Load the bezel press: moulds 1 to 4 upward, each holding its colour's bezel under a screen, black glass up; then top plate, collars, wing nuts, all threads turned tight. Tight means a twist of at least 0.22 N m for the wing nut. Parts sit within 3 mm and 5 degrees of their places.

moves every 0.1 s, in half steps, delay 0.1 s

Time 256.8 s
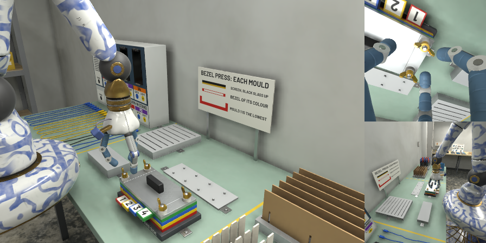C520 R460589415500600500440500580051t500451647i523513647m477513647e417459399

Rt500512500
R500500500t500513500
Rt500507500i499499500m501499500
Rt500503498i495497498m505497498
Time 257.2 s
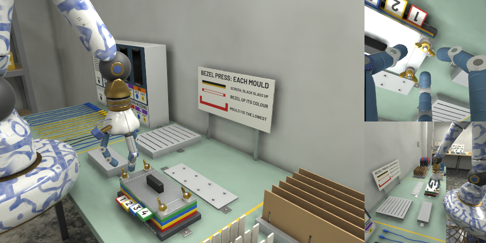C520 R461589415500600500440500580041t500466647i523513647m477513647e417459399

Rt500503500i500500499m500500499
Rt500503499i499499499m501499499
Rt500506499i496498499m504498499
Rt500508498i491495497m509495497
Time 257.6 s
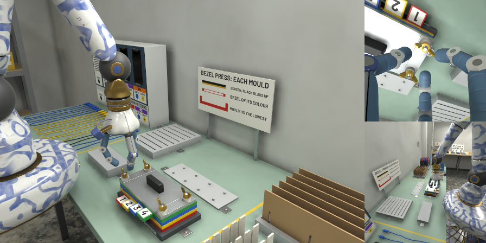C520 R460589415500600500441500580035t500471646i521512645m479512645e417459399

Rt500499501i503502501m497502501
R500514500500492500500t500498501
R502538501500482500500
R502544501499484502500
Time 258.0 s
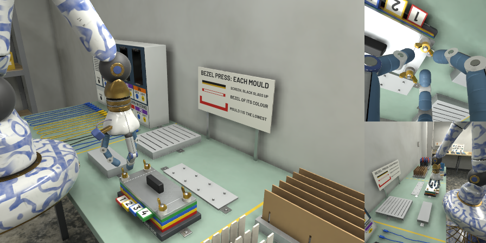C520 R460591415500600500439500579032t500474646i520511645m480511645e419460399

R500532500
R499516502
R500506500
hold
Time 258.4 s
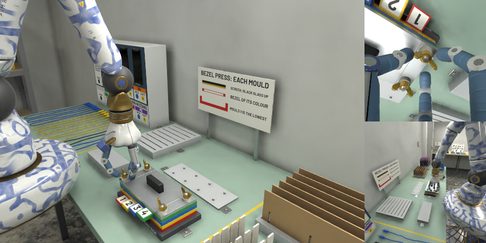C520 R461598415499600500433500574036t500474646i523513646m477513646e427463400

hold
hold
Rt500505500i496497500m505497500
Rt500511500i491495500m509495500
Rt500511500i490494500m510494500
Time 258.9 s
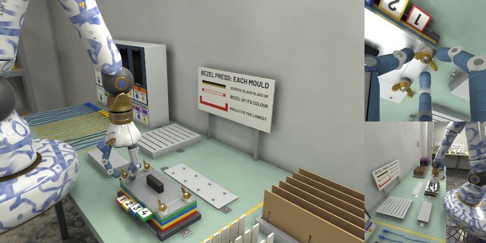C520 R461598415500600500433500575034t500475646i522513646m478513646e427463400

Rt500501499i498499499m502499499
Rt500503498i494497497m506497497
Rt500507496i489494494m510495494
Rt500510496i487492493m512493494
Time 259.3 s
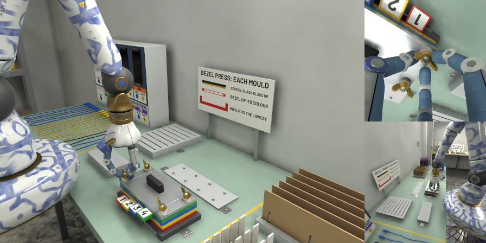C520 R461598415500600500433500575018t500483645i516509646m486508645e427463400

Rm508495496
R502498501500528500500
R505498498498574499500m502499499
R506500497498602499500i489492494
